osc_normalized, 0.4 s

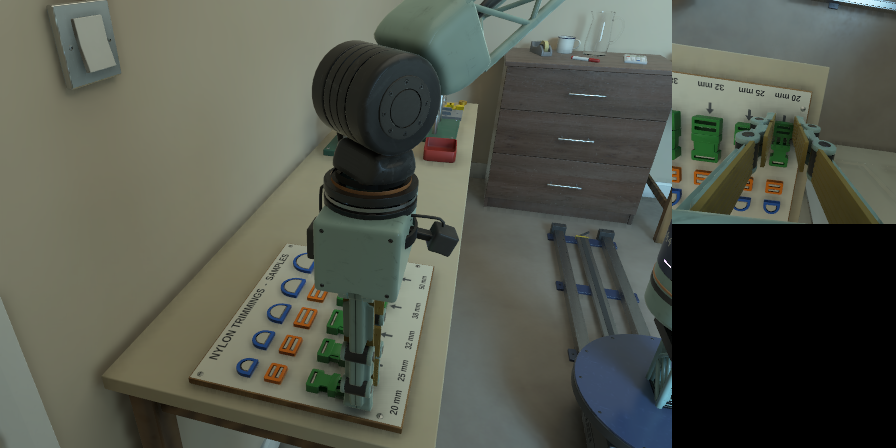R 694 726 37, 0 0 -100, -1 100 0, 28. Camera 605 1148 484, 24 -84 -48, -96 -28 1

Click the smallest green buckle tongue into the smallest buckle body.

[0.085, 0.007, 0.006, 0.000, 0.000, 0.000, 0.78]
